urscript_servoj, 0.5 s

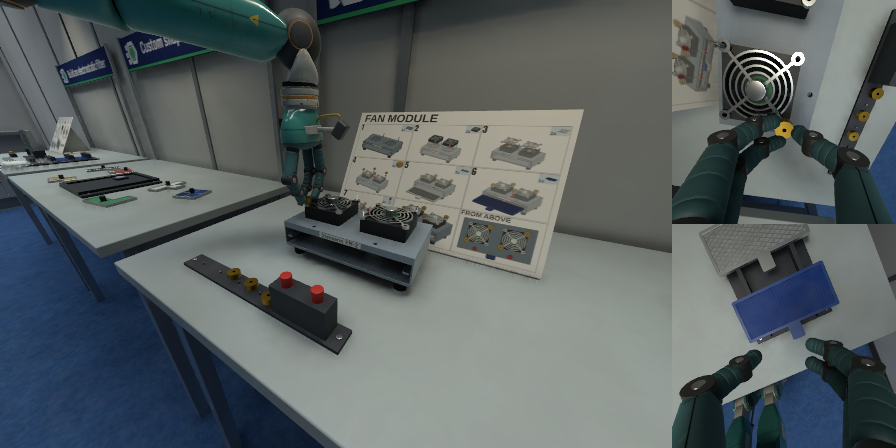R joints 64 101 -45 137 -93 80 -11, 367 -337 194, 25 -9 -96, -36 -93 -1, 47, tips 0 -33 145, 12 31 146, -12 31 146. L joints 86 73 -76 93 -87 81 -134, 507 317 118, 1 1 -100, -99 -12 -1, 7, tips 0 16 145, 12 -12 146, -12 -5 145. Torso joints 467. Base. Head 32 25. Camera 186 49 249, 77 48 -42, 53 -85 0
servoj([1.1228, 1.7588, -0.7888, 2.3845, -1.6145, 1.4023, -0.1961]) # right
rq_move(159) # right
set_thumb([0.000, -0.033, 0.145]) # right
set_index([0.012, 0.031, 0.146]) # right
set_middle([-0.012, 0.031, 0.146]) # right
servoj([1.5011, 1.2702, -1.3238, 1.6312, -1.5113, 1.4067, -2.3333]) # left
rq_move(240) # left
set_thumb([0.000, 0.016, 0.145]) # left
set_index([0.012, -0.012, 0.146]) # left
set_middle([-0.012, -0.005, 0.145]) # left
set_torso([0.467])
set_base([0.000, 0.000, 0.0000])
set_head([0.5554, 0.4362])

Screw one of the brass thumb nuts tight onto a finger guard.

servoj([1.1204, 1.7627, -0.7894, 2.3846, -1.6140, 1.3977, -0.1987]) # right
rq_move(158) # right
set_index([0.012, 0.032, 0.146]) # right
set_middle([-0.012, 0.032, 0.146]) # right
servoj([1.4877, 1.2644, -1.3002, 1.6328, -1.5165, 1.4174, -2.8716]) # left
rq_move(255) # left
set_thumb([0.000, -0.005, 0.135]) # left
set_index([0.012, 0.012, 0.135]) # left
set_middle([-0.012, 0.002, 0.142]) # left
set_base([0.000, 0.000, -0.0001])
set_head([0.5541, 0.4362])
